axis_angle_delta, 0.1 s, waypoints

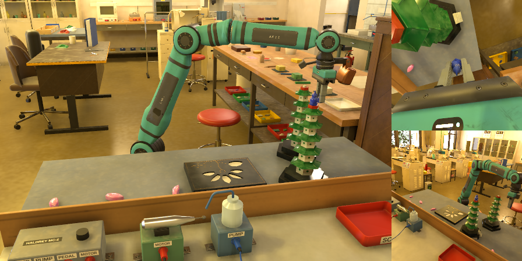R 335 729 222, 0 0 -100, -100 -4 0, 22. Camera 1660 185 619, -93 3 -37, 4 100 0

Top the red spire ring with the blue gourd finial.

position: 1.8 -3.2 8.5; rotation: -0.04 0.01 1.00 3.1; gripper: 1.2
